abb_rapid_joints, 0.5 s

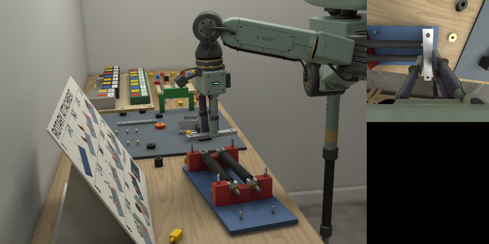R joints -77 108 75 94 71 103 -20, 674 226 113, 0 0 -100, -2 -100 0, 19. Torso joints 590. Base. Camera 1058 1336 483, -26 -92 -29, -96 29 -5
MoveAbsJ [-76.6,107.8,75.3,93.5,70.7,102.9,-20.4], vmax, fine, tool0;
g_MoveTo 19.4;
Set_torso [590.1];
Set_base [0.0,0.0,0.0];

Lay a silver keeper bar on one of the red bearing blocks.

MoveAbsJ [-76.9,107.5,75.9,93.9,71.0,102.1,-19.8], vmax, fine, tool0;
g_MoveTo 11.0;
